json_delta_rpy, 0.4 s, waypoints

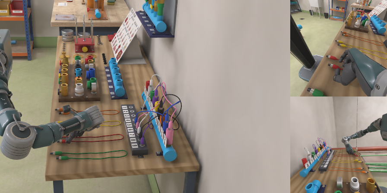R 334 -155 17, -50 1 -87, 4 100 -1, 12, tips 17 28 106, 17 66 108, 6 43 74, -10 40 66, -21 39 59. Base. Camera 369 -1564 915, 18 88 -44, 98 -18 5

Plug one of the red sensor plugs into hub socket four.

{"arm": {"position": {"x": -12.2, "y": 0.2, "z": -20.0}, "rotation": {"roll": 0.0, "pitch": 0.0, "yaw": -0.3}, "grip": 0.14, "thumb": {"thumb_x": 0.1, "thumb_y": -0.2, "thumb_z": 0.0}, "index": {"index_x": 0.0, "index_y": -0.2, "index_z": -0.1}, "middle": {"middle_x": 0.0, "middle_y": 0.2, "middle_z": 0.0}, "ring": {"ring_x": -0.1, "ring_y": 0.2, "ring_z": -0.6}, "little": {"little_x": 0.3, "little_y": 0.0, "little_z": 0.1}}, "base": {"forward": -0.1, "left": 0.1, "turn_left": 0.0}}
